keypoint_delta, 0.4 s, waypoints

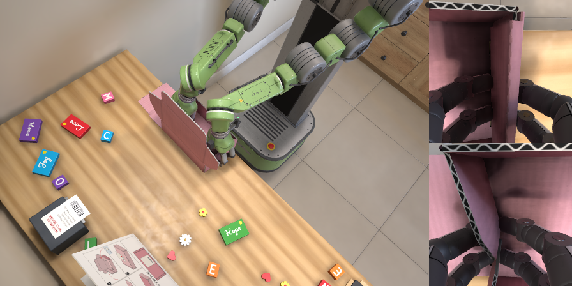R 14 1122 655, -13 99 -1, 70 8 -71, 0, tips 19 -9 146, 18 5 145, -18 2 144, -18 -12 145. L 163 1114 505, 14 98 -15, 67 -20 -72, 4, tips 18 7 145, 18 -13 142, -18 -13 143, -18 7 144. Base. Camera 1140, 11 89 45, 99 -13 0

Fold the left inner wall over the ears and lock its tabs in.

R503505501498501499498501499t500513494i500481489m500487493r500518492 L499518503498502503504500496t500488494i500508497m500516494r500482491 B500500500
